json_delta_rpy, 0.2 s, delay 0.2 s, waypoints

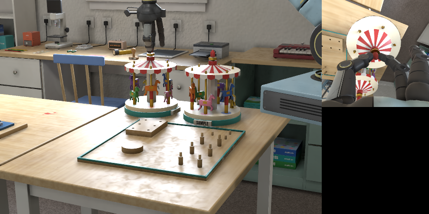R 875 2 271, 4 -5 -100, 57 -82 6, 11, tips 0 -17 175, 30 99 175, 0 17 177, -30 95 176. Base. Camera -646 1410 575, 70 -67 -26, -70 -72 -1

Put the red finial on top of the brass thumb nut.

{"arm": {"position": {"x": -0.3, "y": 0.0, "z": -20.5}, "rotation": {"roll": -0.6, "pitch": 0.1, "yaw": 0.0}, "grip": 0.01, "thumb": {"thumb_x": 0.0, "thumb_y": 32.3, "thumb_z": -17.9}, "index": {"index_x": 0.0, "index_y": -3.8, "index_z": 1.7}, "middle": {"middle_x": 0.0, "middle_y": -49.1, "middle_z": -31.7}, "ring": {"ring_x": 0.0, "ring_y": -1.2, "ring_z": 0.0}}, "base": {"forward": -0.6, "left": 0.0, "turn_left": 0.0}}
